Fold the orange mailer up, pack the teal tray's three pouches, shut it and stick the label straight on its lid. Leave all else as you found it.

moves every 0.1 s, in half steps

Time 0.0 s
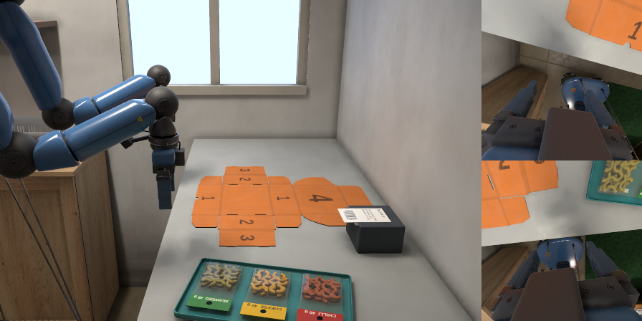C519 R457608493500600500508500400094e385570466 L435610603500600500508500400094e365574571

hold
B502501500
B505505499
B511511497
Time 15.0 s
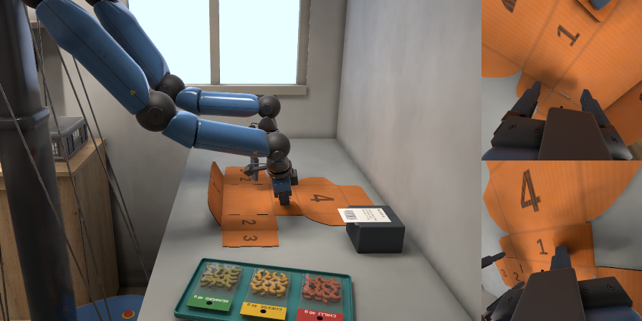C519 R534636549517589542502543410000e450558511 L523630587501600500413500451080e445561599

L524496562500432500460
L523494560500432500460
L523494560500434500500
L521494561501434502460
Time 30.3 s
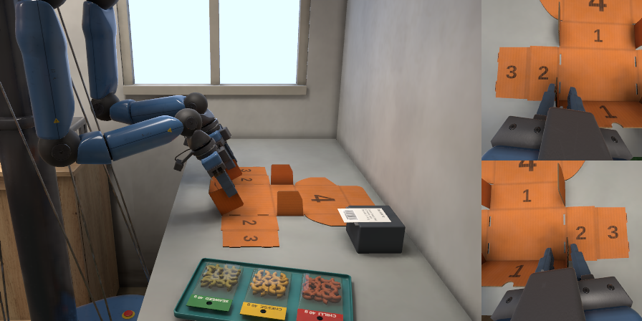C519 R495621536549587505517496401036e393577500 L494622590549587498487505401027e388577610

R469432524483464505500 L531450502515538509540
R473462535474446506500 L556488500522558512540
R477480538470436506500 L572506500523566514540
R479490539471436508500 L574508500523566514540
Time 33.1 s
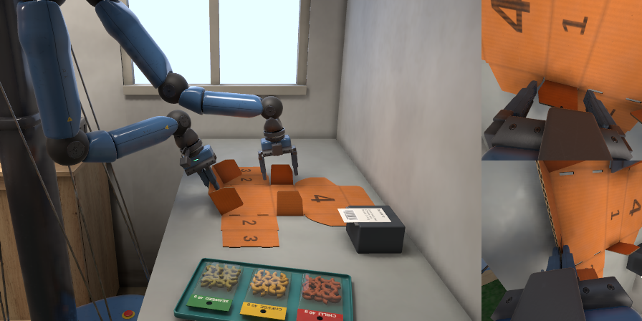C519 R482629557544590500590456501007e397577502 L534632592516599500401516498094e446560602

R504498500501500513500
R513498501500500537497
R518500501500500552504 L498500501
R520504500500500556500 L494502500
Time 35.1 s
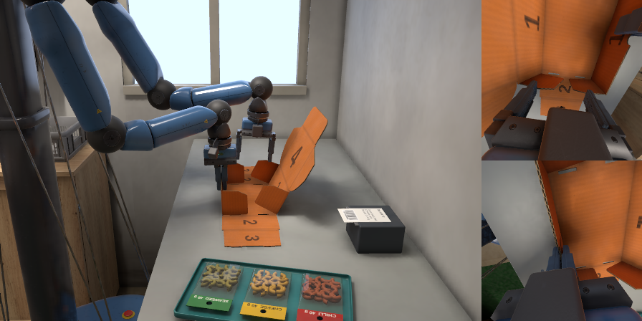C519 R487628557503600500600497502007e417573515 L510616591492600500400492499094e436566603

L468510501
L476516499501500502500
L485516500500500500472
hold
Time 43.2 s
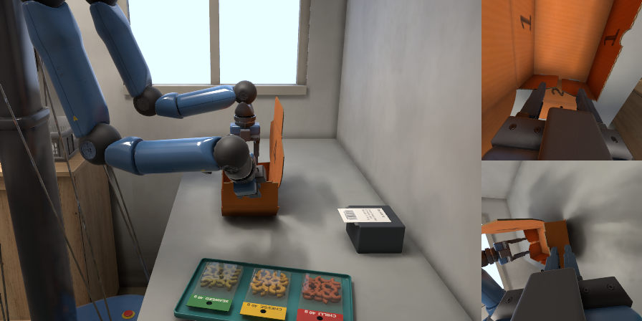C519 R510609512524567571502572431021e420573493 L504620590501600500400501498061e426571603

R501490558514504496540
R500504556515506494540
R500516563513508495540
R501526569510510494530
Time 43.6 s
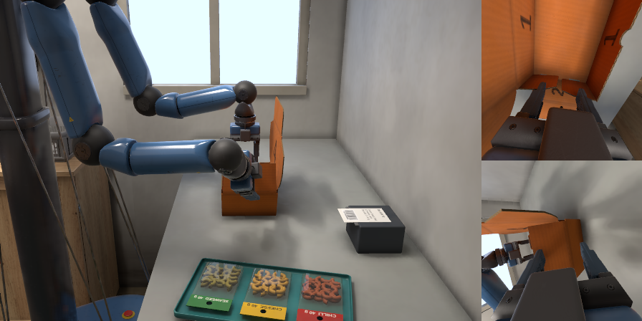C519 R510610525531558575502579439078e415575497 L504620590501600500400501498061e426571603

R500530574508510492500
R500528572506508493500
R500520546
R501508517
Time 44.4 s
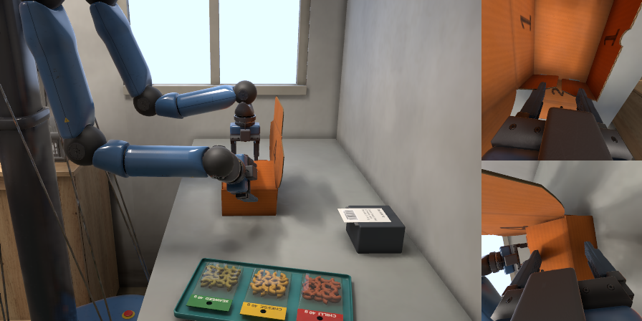C519 R509615537537555575502581441087e409576500 L504620590501600501400501498061e426571603

R501514519470498502494
R502522521458496503500
R502528516452496505490
R503534512450496504500
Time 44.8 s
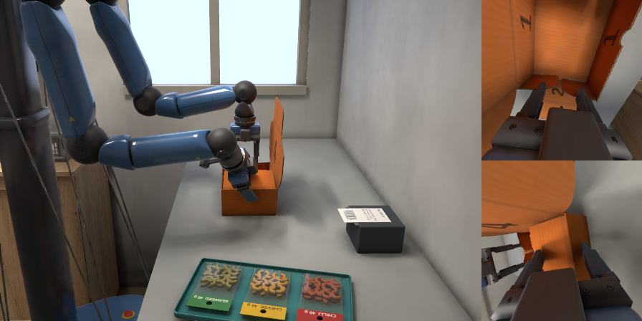C519 R509620541534576555503558419077e410576502 L504620590501600500400501498061e426571603

R501538508451498501489
R502540504452500500500
R501544502452500500483
R502544495454500500500
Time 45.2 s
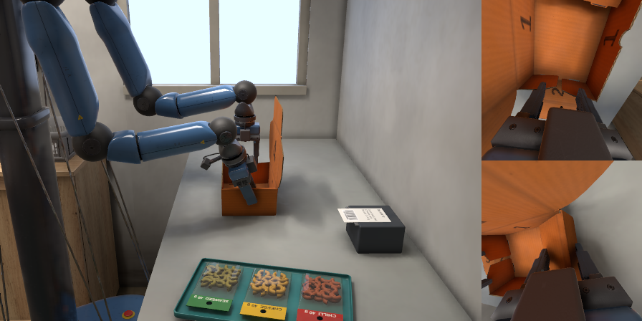C519 R509628540534591524503524403050e412575505 L504620590501600501400501499061e426571603

R503546497459500500490
R504538490468500501481 L501516502
R505528485478500500465
R503522486487500501500
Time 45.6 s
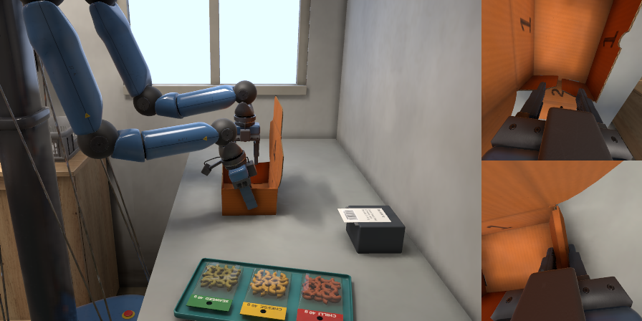C519 R509632538535594505504504400027e414574508 L504620590501600501400501499061e426571603

R502522480
R504524479490500502500
R505526481
hold
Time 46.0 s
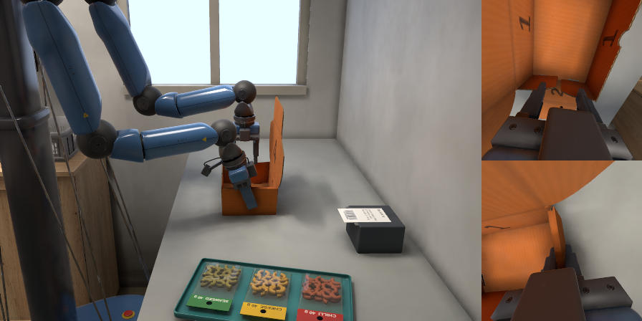C519 R509632537535593506504505400017e414575507 L504620591501600500400501498061e426571604

R506522489
R505520491
R505516491
R505514491
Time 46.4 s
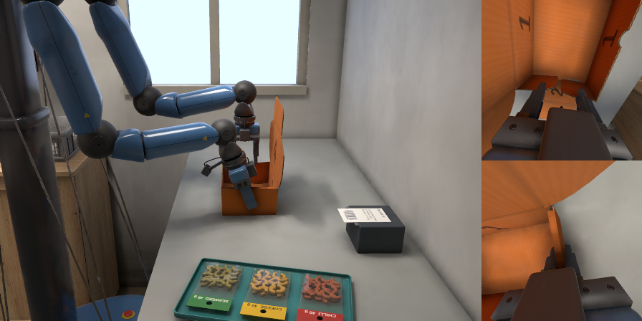C519 R509632536535594503503502400015e414575508 L504620591501600500400501498061e426571603

R505510491
R505510491496500502500
hold
R504510494
hold
R504510494498500501497
R504516494498500501496
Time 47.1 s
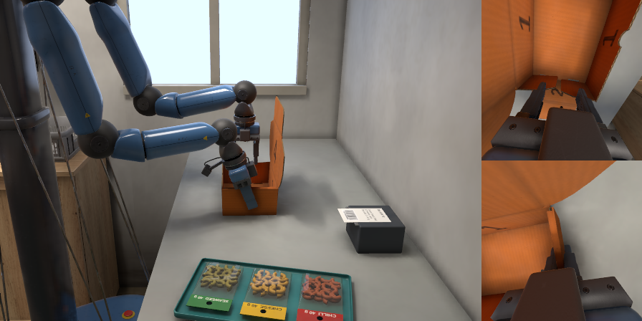C519 R510632536535594502503501400013e415574508 L504620591501600501400501498061e426571603

R504522494499500503508
R504526494
R504532494
R504540494
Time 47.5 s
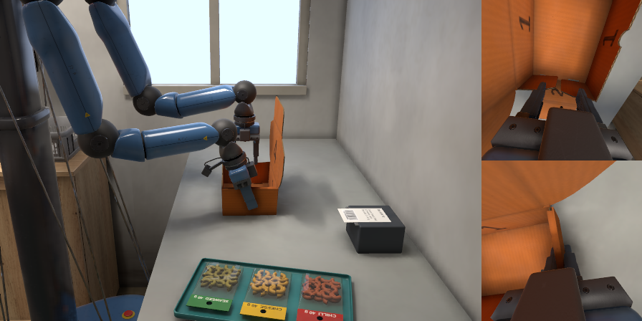C519 R510633536535594502503500400014e415574508 L504620591501600501400501498061e426571603

R504550494
R502544495
R500538496501500502500
R500538496
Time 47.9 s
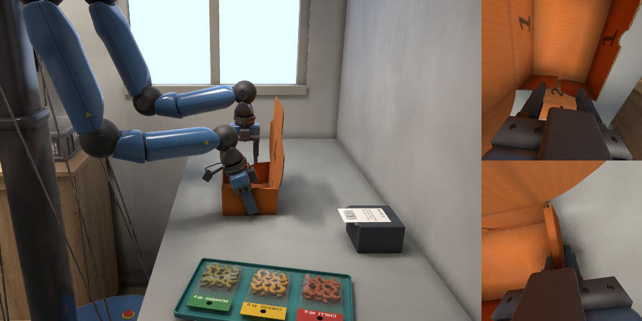C519 R510637536534594501503500400014e416574508 L504620591501600501400501498061e426571603

R502538495
R502538495
R502538495
hold
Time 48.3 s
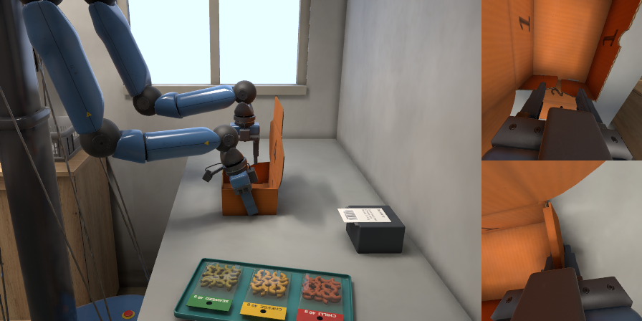C519 R510637536534594501503500400014e416574508 L504620591501600501400501498061e426571603

hold
hold
R502526495 L494482518498484501500
R502518495 L485454537498466501500
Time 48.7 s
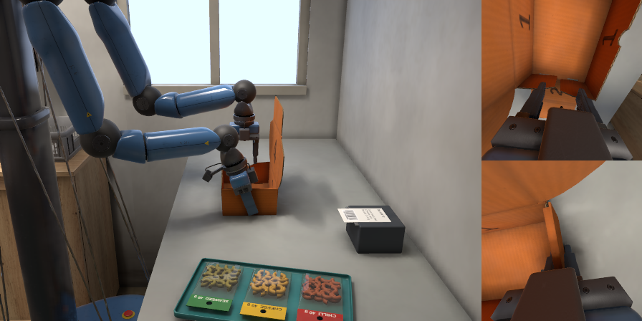C519 R510637536534594501503500400014e416574508 L503618592500600500400500494062e425571604

R502516495 L481458558500450500500
L474482572500438500500
L475498575500432500500
L483506574500432500460
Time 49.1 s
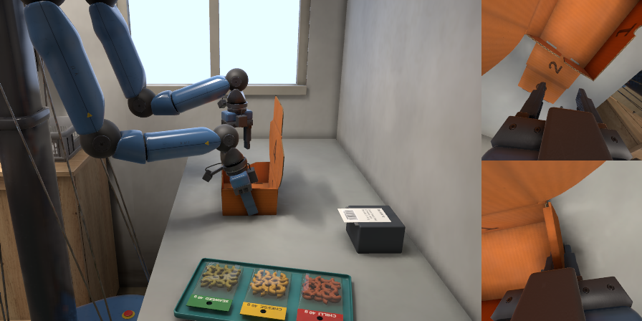C519 R510637536534594501503500400014e416574508 L497613607501600500413501451062e419573608

L494514574501432502460
L507520573501432502460
L519526570500432500500
L525532570502432499460
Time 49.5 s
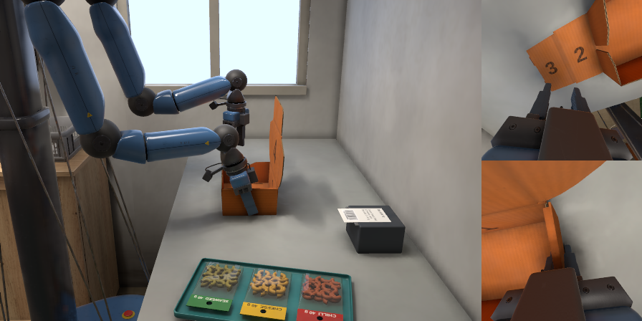C519 R510637536533594501503500400014e416574508 L497617623500600499449500414034e420573612

L531536569502432499465
L533542564500436500500
L529566553500448500500
L520584537502462499500
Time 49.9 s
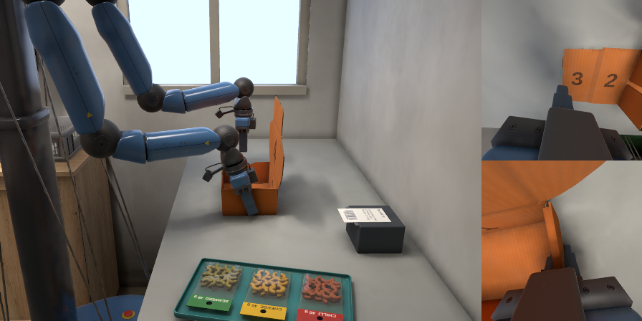C519 R510637536533594501503500400014e415574508 L503627637500600499494499400000e426571617

L510558518502480499500
hold
L504502498
hold
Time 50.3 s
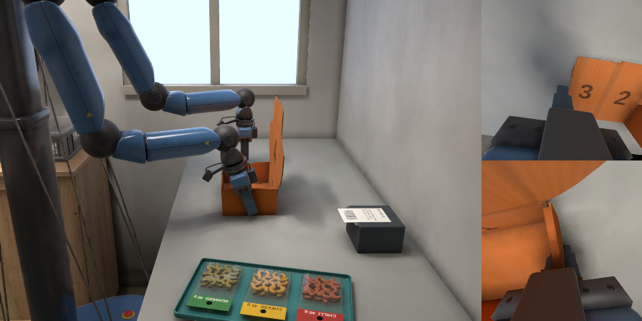C519 R510637536533594501503500400014e416574508 L504634640501600500503500400000e428570618

hold
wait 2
L504502498
L507502497
hold
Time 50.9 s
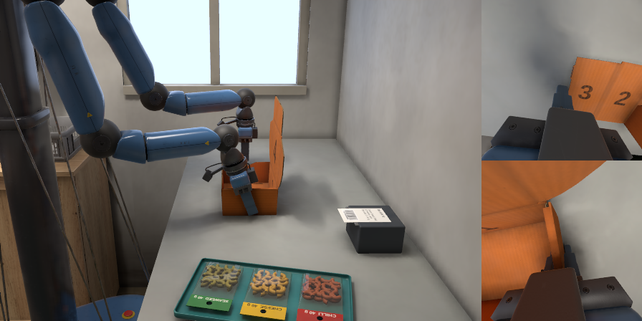C519 R510637536533594501503500400014e416574508 L505634640501600500503500400000e428570618

L504502498
hold
hold
L503518503
L505532502
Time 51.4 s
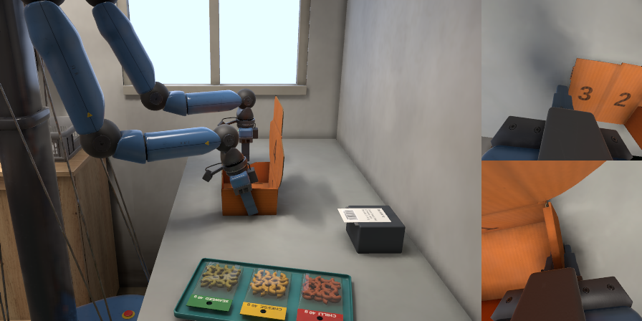C519 R510637536533594501503500400014e416574508 L505636640501600500503500400000e428570618

L506526498
L503514492
L504506488
L502504484
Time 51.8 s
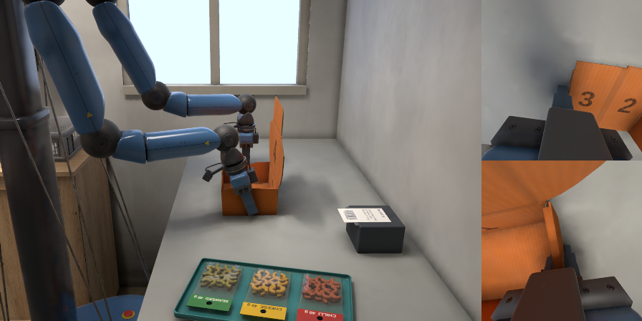C519 R510637536533594501503500400014e416574508 L505640639501600500503500400000e429569618

L503502486501498491500
L502500490500498480500
L501500493501500467500
L501496493502502458500
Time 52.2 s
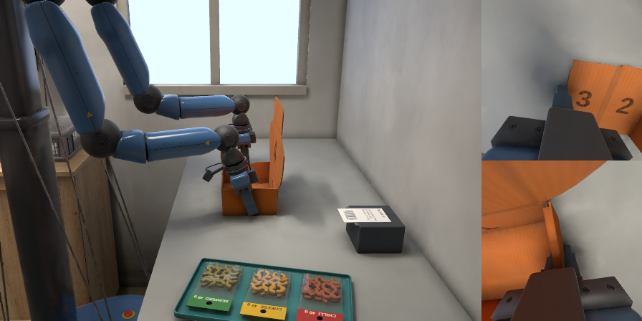C519 R510637536533594501503500400014e416574508 L506639638515599502504502400000e420573616

L501486491495500472500
L502474488483500490500
L503466486469500498500
L502460480456500499500
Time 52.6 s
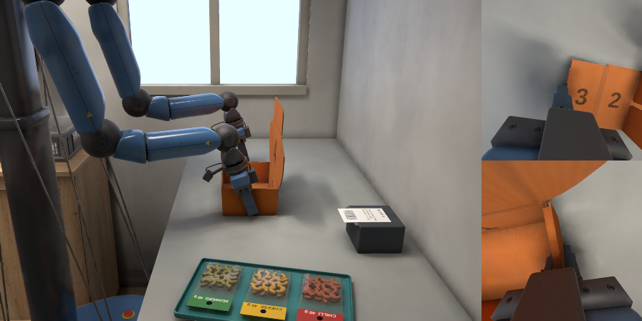C519 R510637535533594501503500400014e416574508 L505635637528596495504494400000e414574616

L503458475450500499500
L503458471450500499500
L503456466450502499500
L502456462452502500500
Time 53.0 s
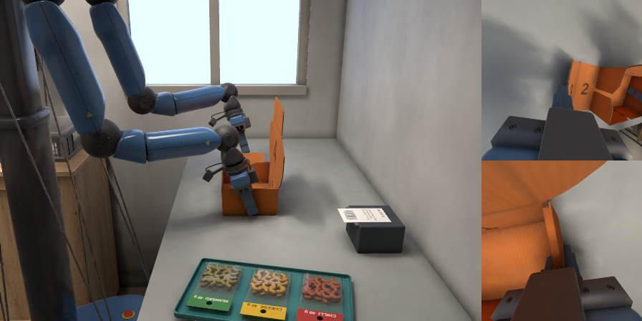C519 R510637535533594501503500400014e416574508 L506624631529586458503455411000e417573620

L503456462459502500500
L503456462466502501524
L507456456472502501500
L511458450478500500540
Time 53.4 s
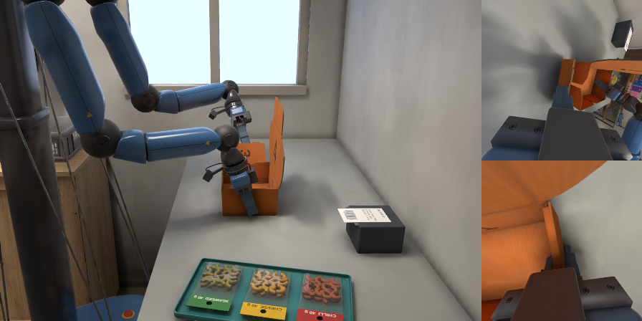C519 R510637535533594501503500400014e416574508 L506615624529573438502435424000e419572622

L510466446482498499540
L506478443484498498540
L505494444486496497540
L505508444487492495538
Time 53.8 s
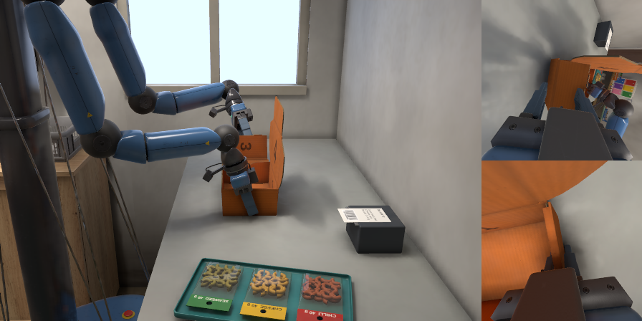C519 R510637535533594501503500400014e416574508 L507608610531563429502425434062e417573619

L504520438488492492500
L504526431490490491500
L504528427492490492500
L504528431496492495500
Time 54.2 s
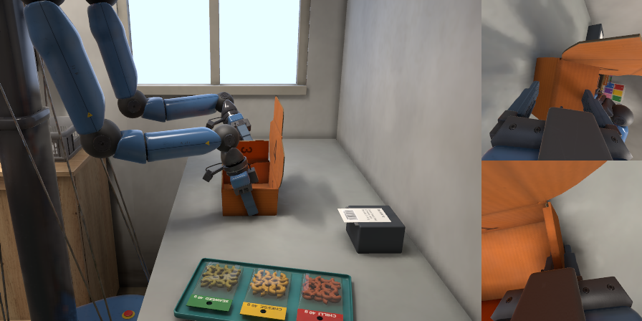C519 R510637535533594501503500400014e416574508 L508612598539556427502420440086e409575614

L503518460
L502506488499500498500
hold
hold
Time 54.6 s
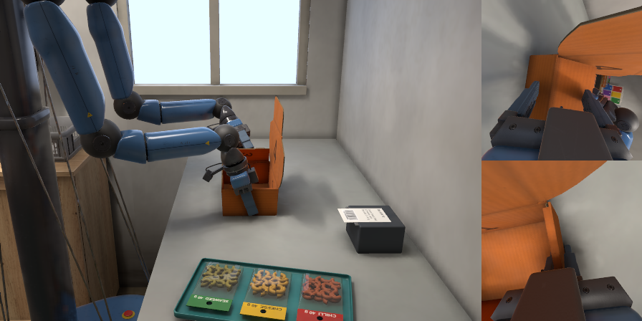C519 R510637535533594501503500400014e416574508 L508615591542554427502419441086e407576612

L505510491516502502500
L506516482533504506494
L506522482544504506500
L505528487548504506490
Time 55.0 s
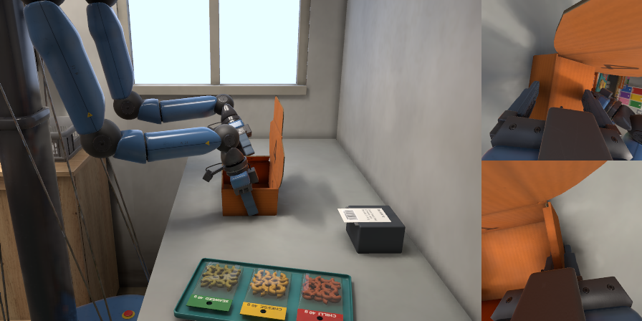C519 R510637535533594501503500400014e416574508 L508618588539569439502433426086e407576611

L502534490550502505500
L504538494549500503480
L502542499549500503500
L502546499546500502483
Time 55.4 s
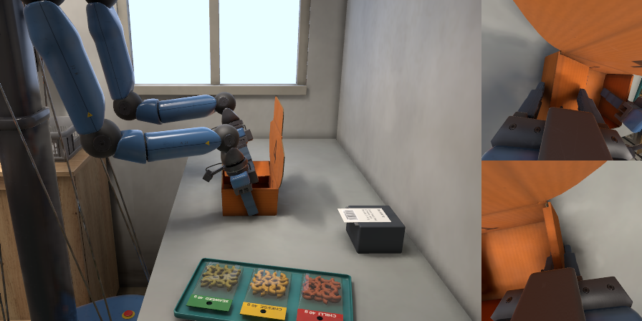C519 R510637535533594501503500400014e416574508 L508625587536588468503465406066e408576608

L503542507544500501500
L502542506538500503490
L504538509529500503481
L504530514518500501464
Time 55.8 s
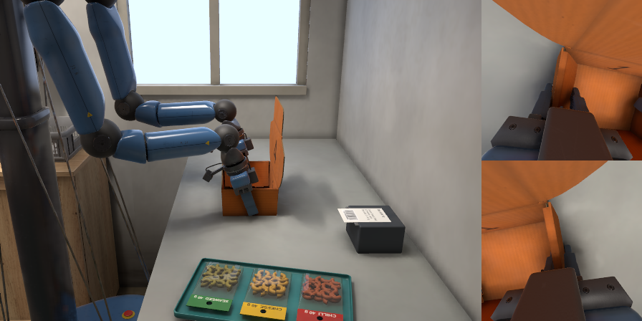C519 R510637535533594501503500400014e416574508 L508631589535594495504493400038e410575606

L500524511509500501500
L500524515507500501500
L502526516
L504526516
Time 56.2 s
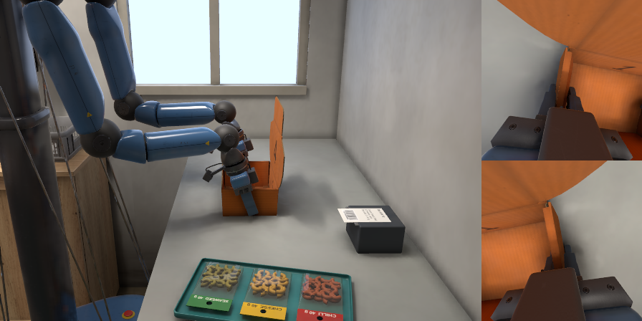C519 R510637535533594501503500400014e416574508 L508632591536593497503496400024e409575606

hold
L505524513
L504520509
L505518507
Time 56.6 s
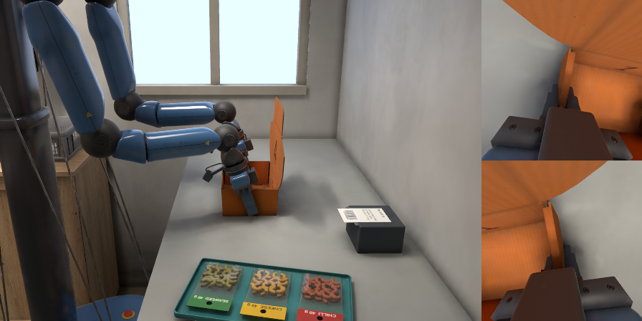C519 R510637535533594501503500400014e416574508 L508632592536593498503496400016e409575606

L505514507
L505512507
hold
hold
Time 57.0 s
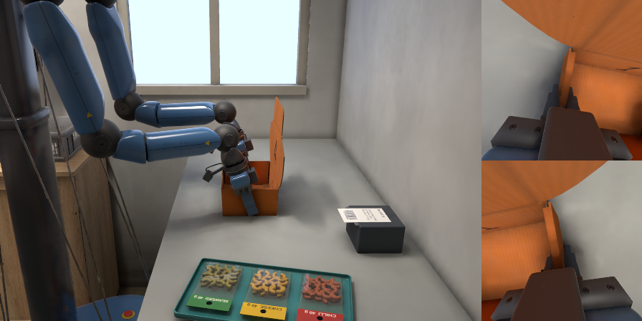C519 R510637535533594501503500400014e416574508 L508632592536593500504499400014e410575606

L504518505503500503507
L504524505
L504528505
L504534505
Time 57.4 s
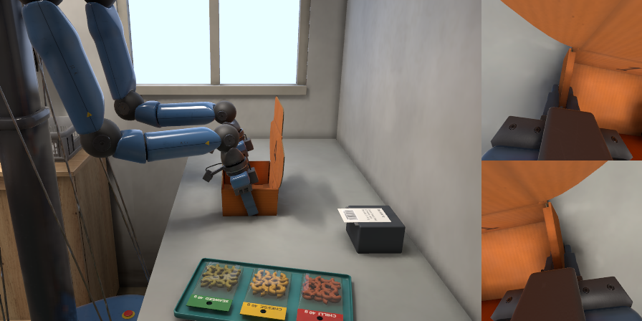C519 R510637535533594501503500400014e416574508 L509633592536593501504500400015e410575606

L504546505
L503550503501500502505
L502550504
L502540504
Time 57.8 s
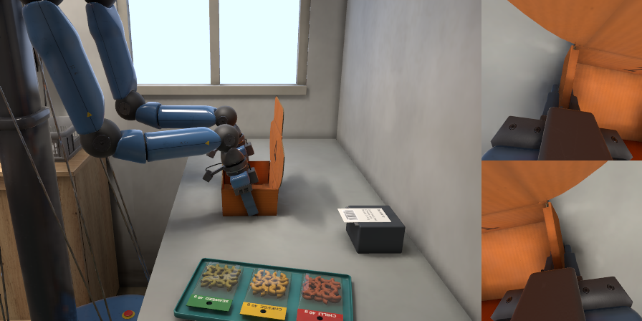C519 R510637535533594501503500400014e416574508 L509636592535594501504500400015e411575606

L502542504
L502542504
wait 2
L502548504
L502552504
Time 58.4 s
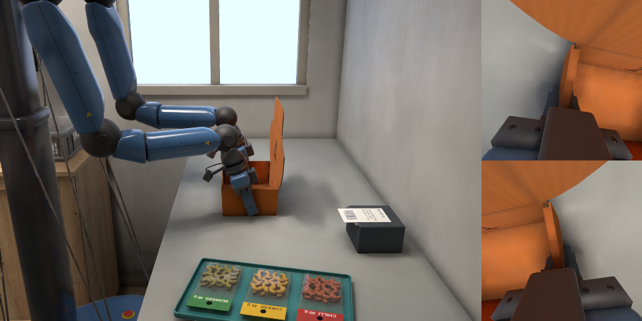C519 R510637535533594501503500400014e417574508 L509637592535594501504500400014e411575606

L502552504
hold
L502552504
hold
L502546504
L502522504
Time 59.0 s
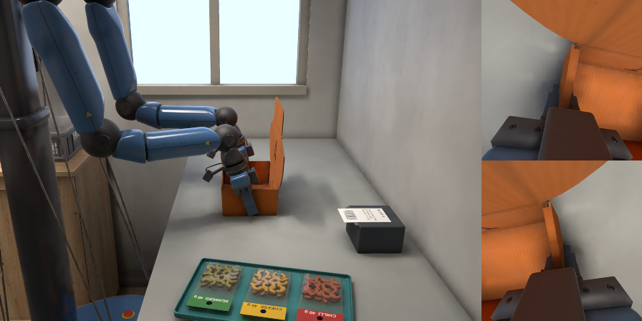C519 R510637535533594501503500400014e417574508 L509637592534594501504500400014e411575606

L502496504500500500490
L501490502
L504488500
L504490500
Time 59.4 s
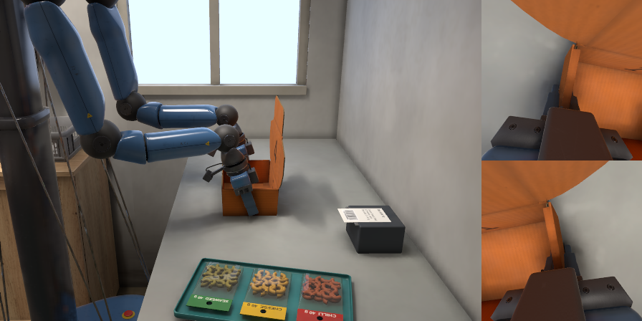C519 R510637535533594502504501400014e416574508 L508635593533594502504501400013e411575606

L504490500
R500516500 L504490500497502497494
L504490498
hold
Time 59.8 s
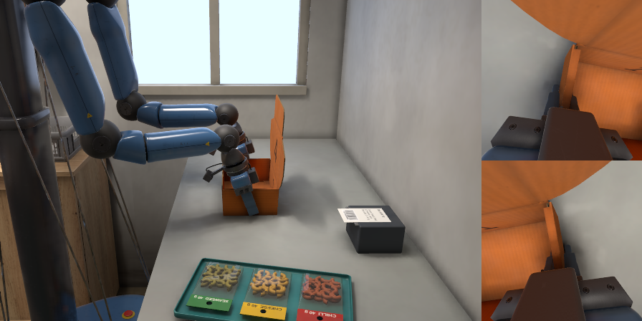C519 R510637535533594503504502400014e415574508 L509634593533594504504503400013e411575606

L501494497
hold
hold
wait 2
L501504497493500499509
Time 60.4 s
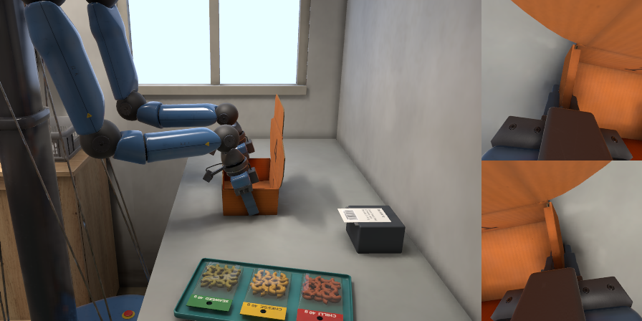C519 R510637536534594503504502400014e415574508 L509634593533594504504503400013e411575606

L501510497
L501512497
L501512497497500497500
L501520497
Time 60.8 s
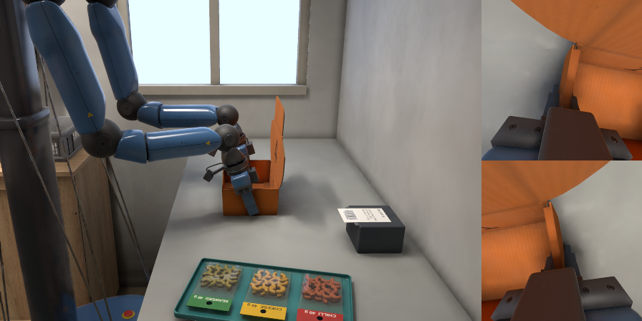C519 R510637536533594501503500400014e416574508 L509636593534594502504501400014e411575606

L499528498
L497530499
L497536499
L497538499
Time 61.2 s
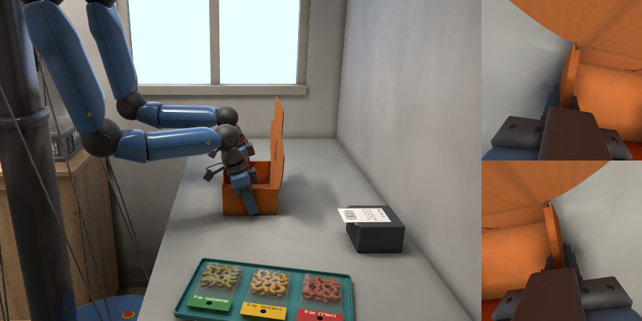C519 R510637536533594501503500400014e417574509 L509637593535594501504500400014e412575606

hold
L497538499
hold
hold
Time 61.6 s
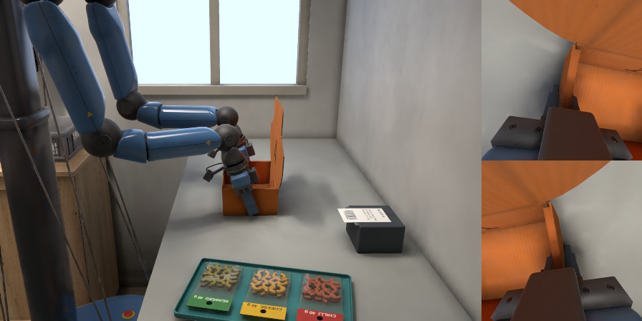C519 R510637536533594501503500400014e417574509 L509637593534594501504500400014e412575606

hold
R502504499 L497516497
R505496502501498497516 L497498497500500500516
R507494501 L497494499
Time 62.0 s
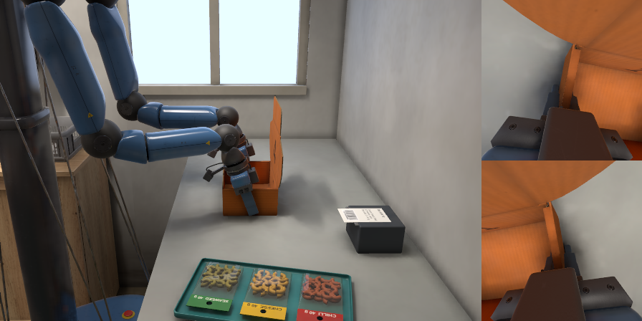C519 R510637535533594501503500400014e416574508 L509637593533594501503500400014e411575606

hold
hold
hold
hold
